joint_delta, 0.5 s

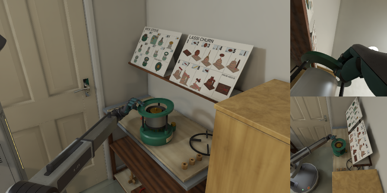R joints -55 83 299 -128 -107 88, 625 495 217, 65 -76 3, -5 0 100, 0, tips 15 39 121, 23 57 122, 6 52 123, -8 29 64, -17 31 56. Torso joints 496. Base. Camera 268 -630 845, 29 86 -43, 94 -33 -3

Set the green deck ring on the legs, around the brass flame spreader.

R500508499497505494499t504530484i499493498m498482489r500500499l500500500 B500500500
